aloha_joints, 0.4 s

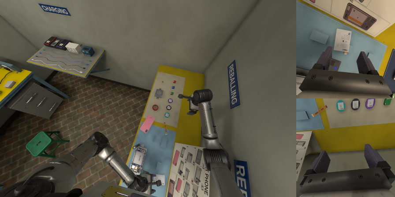R joints 28 16 -20 90 25 -110 109, 538 -224 1140, 1 1 -100, 100 3 1, 94. L joints 23 15 -123 104 -10 -50 -130, 15 -64 949, -2 -57 -82, -98 -14 12, 68. Torso joints 671. Base. Camera 221 14 1799, 43 10 -90, 22 -98 0
[0.410, 0.266, -2.155, 1.816, -0.167, -0.865, -2.264, 0.73, 0.491, 0.272, -0.351, 1.570, 0.432, -1.926, 1.906, 1.00, 0.671, 0.000, 0.000, 0.000]

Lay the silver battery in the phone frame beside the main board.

[0.406, 0.228, -2.147, 1.767, -0.148, -0.850, -2.261, 0.73, 0.491, 0.273, -0.350, 1.570, 0.433, -1.926, 1.905, 1.00, 0.671, 0.000, 0.000, 0.000]
